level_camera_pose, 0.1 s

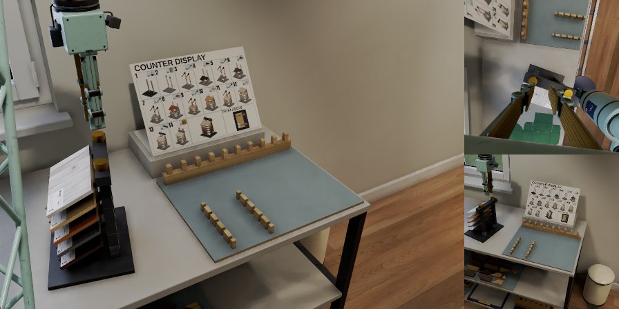R -309 448 887, 0 100 -1, 49 -1 -87, 40. Base. Camera 809, 1 53 85, 100 -2 0
R423612472500600499549499413040 B500500500

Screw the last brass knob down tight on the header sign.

R421614477500600500565500424040
